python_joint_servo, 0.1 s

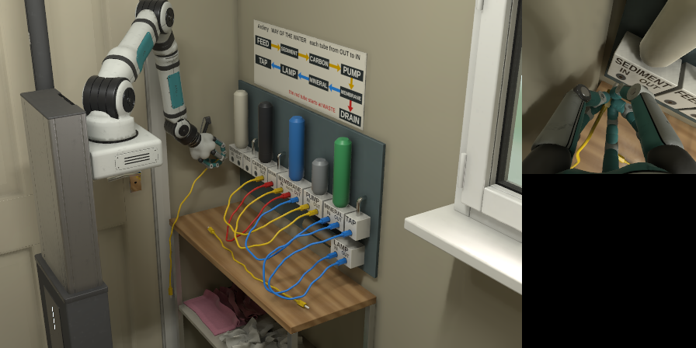R joints -41 56 112 32 -37 121, 569 337 1010, 71 19 -68, -22 -85 -47, 6, tips 0 -11 143, 16 -6 146, 8 5 142, 0 12 143, -18 -4 147. Torso joints 935. Base. Camera -578 -1834 1956, 48 79 -38, 85 -52 -1
arm.servo_j([-0.717, 0.973, 1.957, 0.567, -0.642, 2.113])
arm.gripper.move(0.006)
arm.move_thumb(0.000, -0.011, 0.143)
arm.move_index(0.016, -0.006, 0.146)
arm.move_middle(0.008, 0.005, 0.142)
arm.move_ring(0.000, 0.012, 0.143)
arm.move_little(-0.018, -0.004, 0.147)
torso.move(0.935)
base.move(0.000, 0.000, 0.000)

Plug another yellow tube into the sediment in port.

arm.servo_j([-0.716, 0.972, 1.957, 0.567, -0.641, 2.113])
arm.move_thumb(0.000, 0.005, 0.132)
arm.move_index(-0.012, 0.004, 0.124)
arm.move_middle(-0.008, -0.011, 0.125)
arm.move_ring(0.009, -0.011, 0.125)
arm.move_little(0.016, 0.005, 0.122)
